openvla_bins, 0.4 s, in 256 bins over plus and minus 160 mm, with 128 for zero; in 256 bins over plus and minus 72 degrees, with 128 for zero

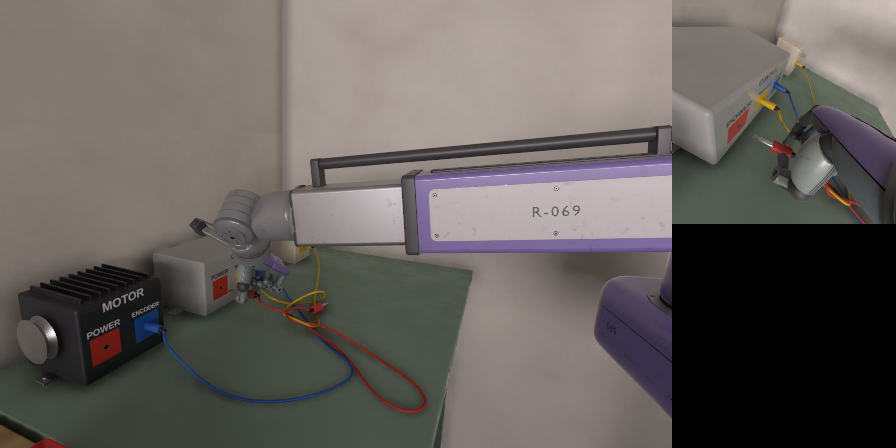R -164 146 740, -26 91 31, 39 -20 90, 0, tips 17 35 105, 19 59 104, 7 32 70, -8 28 64, -17 31 56. Base. Camera 348, 3 -97 -22

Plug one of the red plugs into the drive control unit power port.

122 127 131 128 133 128 1 128 128 128 128 128 128 128 128 128 128 128 128 128 128 128 128 128 128
